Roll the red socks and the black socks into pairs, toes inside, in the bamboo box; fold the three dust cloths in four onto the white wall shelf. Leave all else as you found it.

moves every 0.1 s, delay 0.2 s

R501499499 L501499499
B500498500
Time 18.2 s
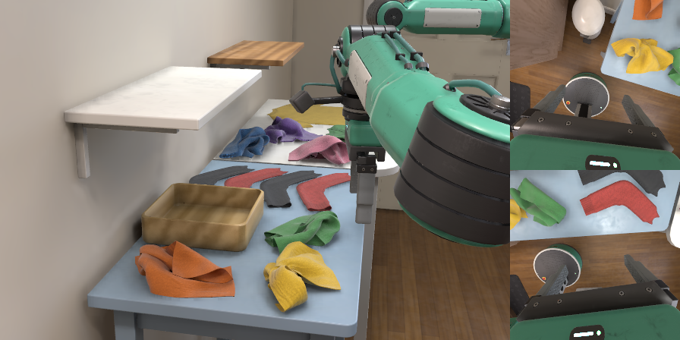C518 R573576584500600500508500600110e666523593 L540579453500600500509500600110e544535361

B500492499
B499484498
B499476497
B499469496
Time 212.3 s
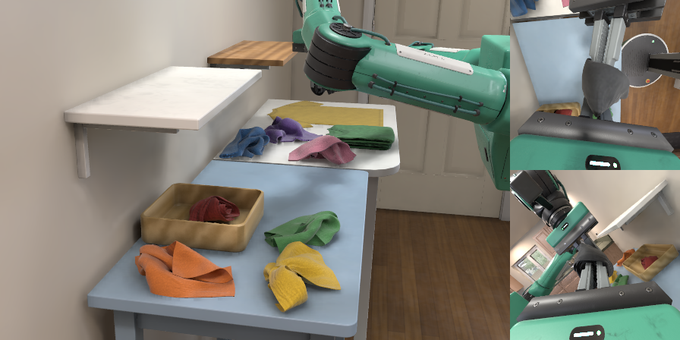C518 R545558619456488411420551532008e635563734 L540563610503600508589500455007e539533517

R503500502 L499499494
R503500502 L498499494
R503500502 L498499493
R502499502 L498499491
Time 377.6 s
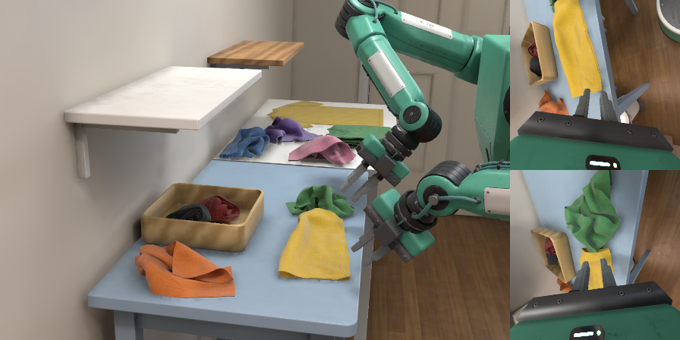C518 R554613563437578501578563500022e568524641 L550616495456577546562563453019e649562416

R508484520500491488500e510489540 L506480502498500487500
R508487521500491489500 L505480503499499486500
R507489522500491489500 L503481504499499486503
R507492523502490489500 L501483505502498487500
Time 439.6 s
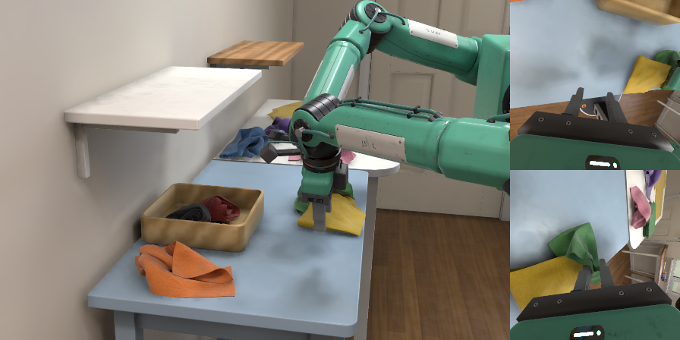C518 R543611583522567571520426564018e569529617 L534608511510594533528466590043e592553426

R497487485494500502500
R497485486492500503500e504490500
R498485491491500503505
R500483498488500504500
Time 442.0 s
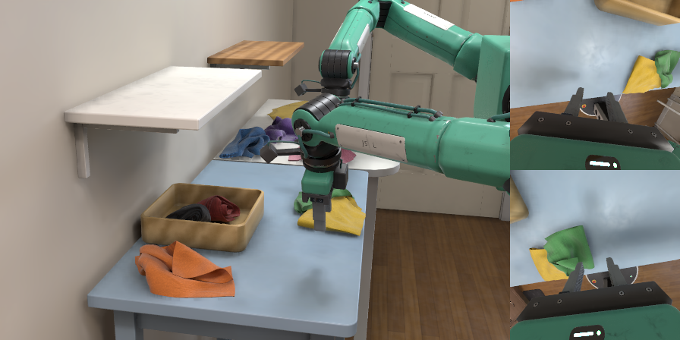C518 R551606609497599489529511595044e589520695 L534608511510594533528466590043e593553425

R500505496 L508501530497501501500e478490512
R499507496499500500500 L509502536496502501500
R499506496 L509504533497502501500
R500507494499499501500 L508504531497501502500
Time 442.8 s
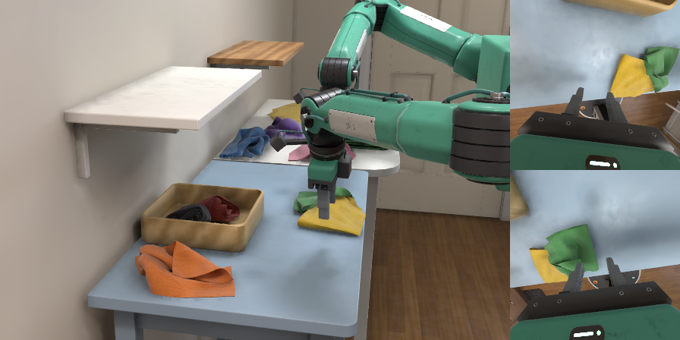C518 R550611605496599488528513595044e586523692 L539611533508597525532474591043e575548436

R500507495499500501500 L506506522497501501500
R500507495499499501500 L506507521497501501500
R500506495 L506507520497501501500
R499506495499500500500 L506507518498501502500
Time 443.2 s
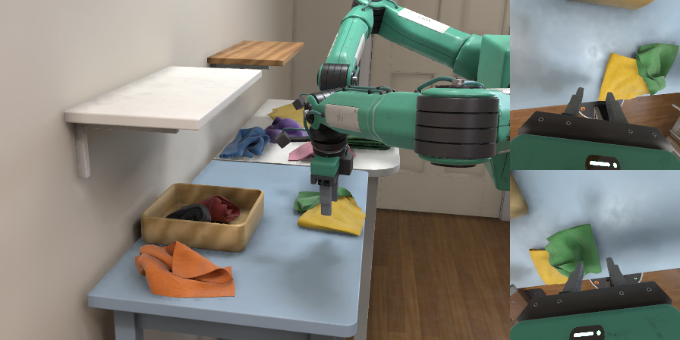C518 R549615603496599487527514595044e584525690 L542614543507598520534479592043e566545445

R499506495498500500500 L505508517498501502500
R500506495 L505509516497501501500
R500506495499499501500 L504509514497501501500e485497519
R500504497 L503505508
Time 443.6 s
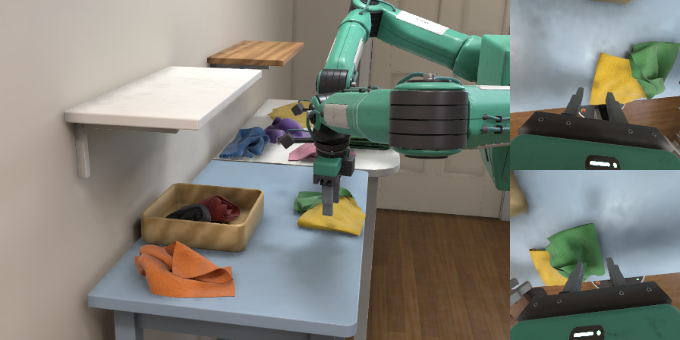C518 R549618600496599485527515595044e582527689 L543618550506599516536483592043e559545452

hold
hold
hold
R497507502501500500497 L500507501499500501500
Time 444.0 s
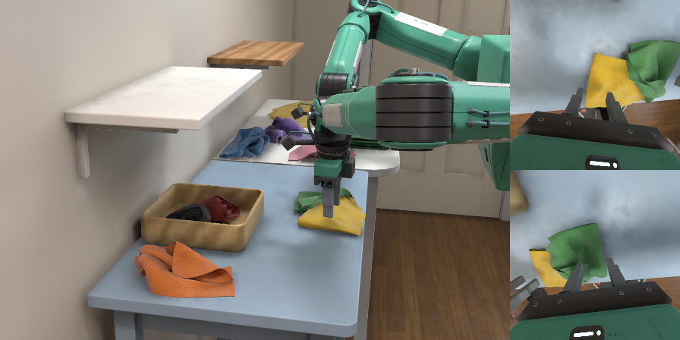C518 R548619599495599485526516595044e581528688 L544619552505599515536484592043e558544455

R493515503503500499496 L500514502497500501496
R493518502504500499500 L500516502496500501500
R495516502503500499500e492506489 L500514502497500501500
R498514501 L501513501
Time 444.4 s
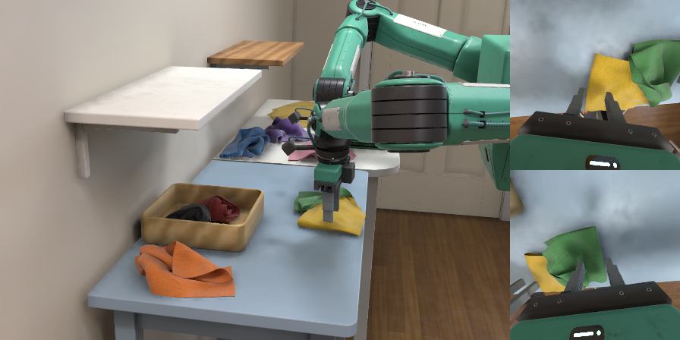C518 R546625600497599489526512596040e579531686 L543625552504599511537488592039e555546457

R500513501 L501512500
R501512500 L501511500
R501510500500501500494 L501509501500500501494
R501506499 L501506502
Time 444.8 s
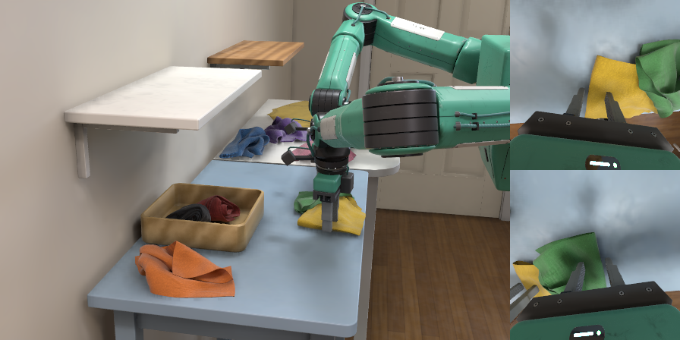C518 R545630600497599489526511596040e577533684 L544630552504599510537489592036e554548459

R500502498499500501493 L502501503501501500494
R500500498 L503501504
R500499498499500501494 L503501504502500499494
R500499497498500500500 L503501505
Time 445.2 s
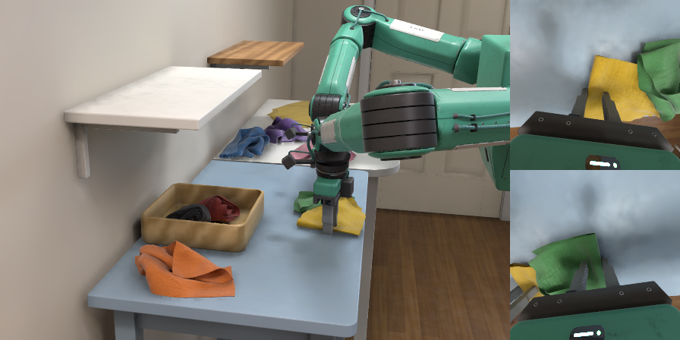C518 R545632599496599489526512596028e577534683 L544631553503599510537489592028e554549459

R500499497498500500494 L502501504502500499493
R500499498498500501500 L503501505503500499500
R500499498497500501493 L503500505503500499493
R500499498497500501500 L503500505503500499500
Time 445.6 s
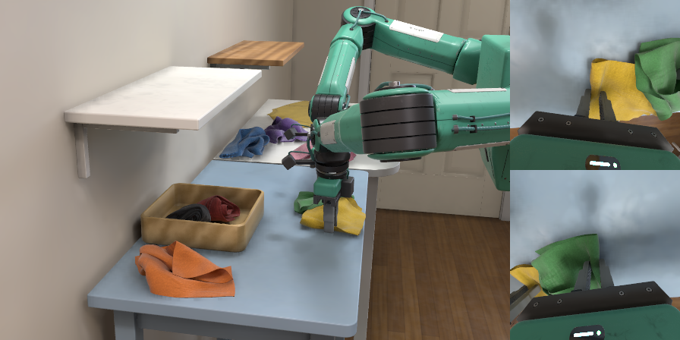C518 R544632598496599486526514595017e576535684 L544631554505599513537486592017e554550459

R500499498498500501500 L502501504503500499500
Le500498500
hold
hold
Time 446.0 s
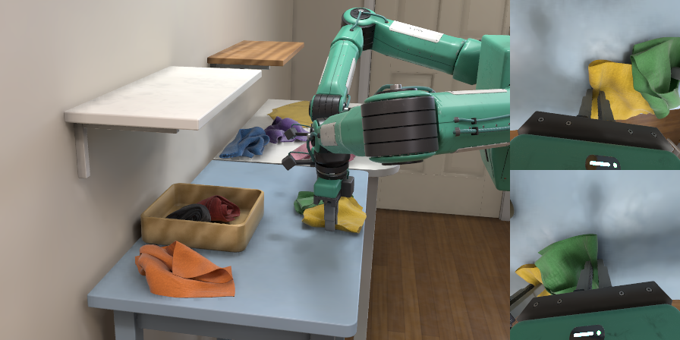C518 R544631597495598484526517595011e577536685 L545631555506598516537483591011e554550459

R501500500499500500494 L501501501500500500494
R501499500499500500494 L501501501500500500494
R501500501500500500500 L502500501500500500495
hold
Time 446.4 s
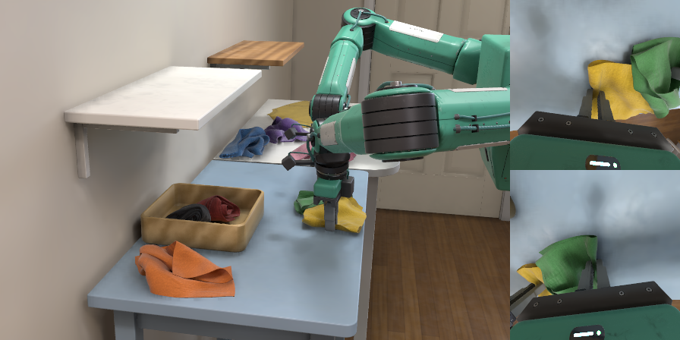C518 R544631597495598483526518595007e577536685 L545630555506598516537483591009e554549459

hold
hold
L501501500
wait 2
R501496500498500500500 L501495501502500499500
R501490500497500501500 L501490501503500498500
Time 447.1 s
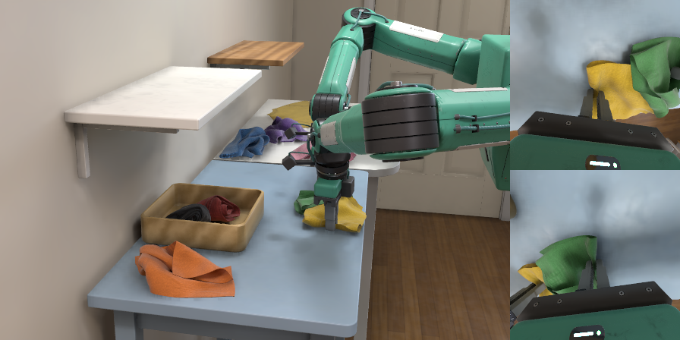C518 R544631597495598483526518595007e577536685 L545630555506598517537482591009e554549459

R501487500496500501500 L501487501504500498500
R501486500496500501490 L501486501504500499500
R501486500495500502500 L501485501504500499500
R501486500495500502500 L501485501504500498500
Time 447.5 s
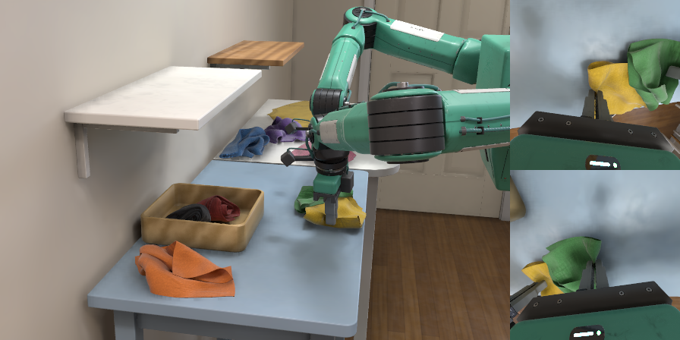C518 R544626597493597477526524593004e579535689 L545625556508597523537476590003e556549455

R501486500495500501500 L502486501505500498500
R501486500496500501500 L502487501504500498500
R501491499497500501500e503498503 L501492501503500499500
hold
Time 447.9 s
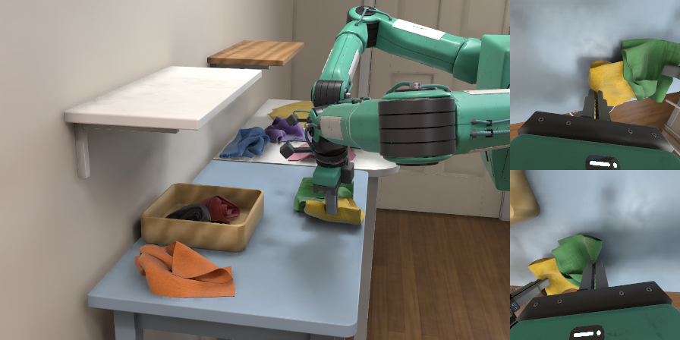C518 R544620596491595471525531592004e582534693 L545620556511595528536469588003e559549452

hold
L501499501
hold
hold
hold
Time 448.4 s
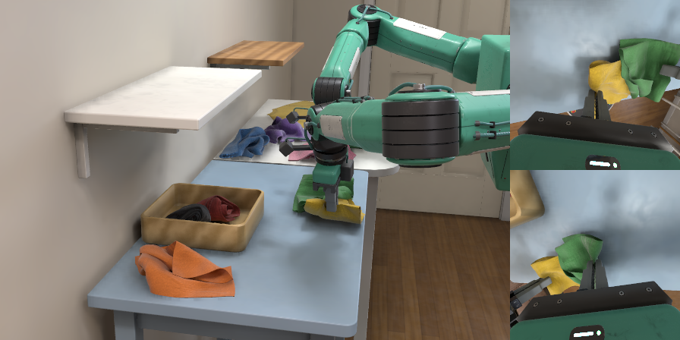C518 R544620596491595470526531591004e583534693 L545620556511595529536469588003e559549452

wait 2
R501494501496500502500 L501495500503500499500
R501490502493501503500 L501490499507500497500
R502488503491501503500 L501487499509500496500
R502488502491501503500 L501488499509500496500
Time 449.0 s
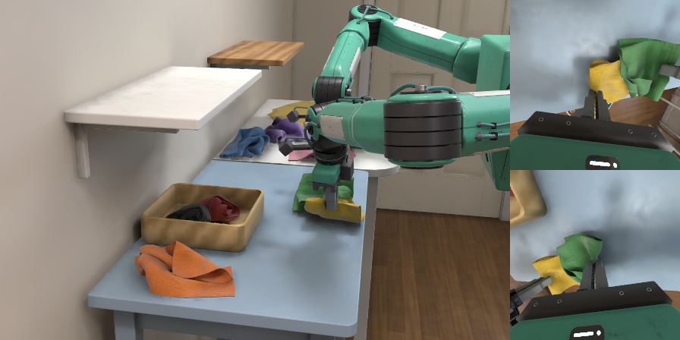C518 R544618597489593465525536590004e585534696 L545618556513593534535464586003e561550449

R501487502491501503500 L500488499509500497500
R501487502491501503500 L500488498508500497500
R502488502490501503500 L500488498508500496500
R502488503490501503500 L500488499509500496500
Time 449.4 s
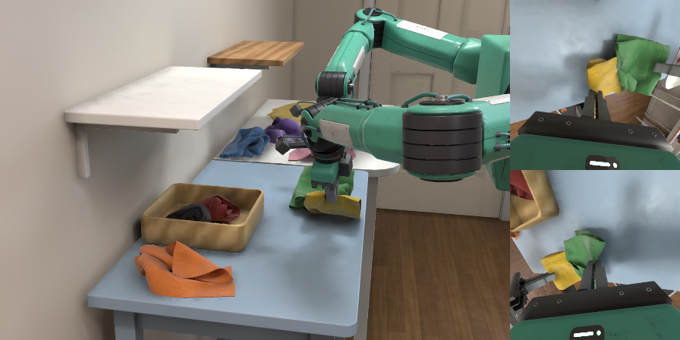C518 R544613597485586452525550583004e590537704 L545612555518587547533450580003e566552444

R501488503491501503500 L500488499509500497500
R502488502491501503500 L500488498509500497500
R502488501491501503500 L501488498509500496500
R501488502491501503500e512507512 L500488499509500496500
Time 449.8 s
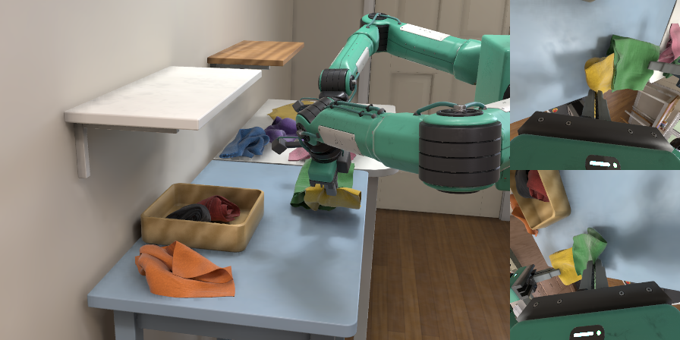C518 R545608598481580442524561576004e596541710 L544608554522580556530440574003e571554440

R502488502491501503500 L500488499509500496500e506501496
R502488502491501503500 L500489499508500497500e506501495
R501493502494501502500 L501492499505500498500
R501497501
